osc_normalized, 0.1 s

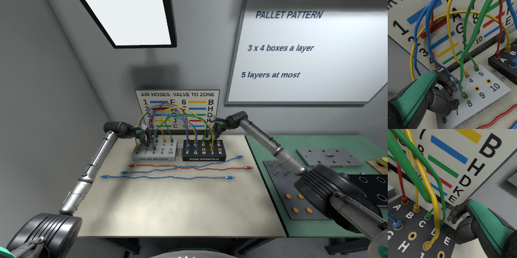R 632 -125 104, -2 18 -98, 99 10 0, 17, tips 15 31 125, 24 63 125, 7 63 126, -10 41 64, -22 40 58. L 571 246 104, -2 -17 -98, -100 7 1, 17, tips 15 -31 124, 24 -63 125, 6 -63 125, -10 -40 65, -22 -40 58. Base. Head 0 40. Camera 91 0 617, 76 0 -65, 0 -100 0

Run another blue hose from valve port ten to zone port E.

[-0.104, -0.010, 0.020, -0.023, -0.002, -0.001, 0.62, 0.000, 0.000, 0.000, 0.000, 0.000, 0.000, 0.000, 0.000, 0.000, 0.000, 0.000, 0.007, 0.000, -0.004, 0.006, -0.067, 0.002, 0.017, 0.027, -0.002, 0.001, 0.63, 0.000, 0.000, 0.000, 0.000, 0.000, 0.000, 0.000, 0.000, 0.000, 0.000, 0.000, 0.000, 0.000, 0.000, 0.000, 0.000, 0.000, 0.000, 0.000, 0.000]
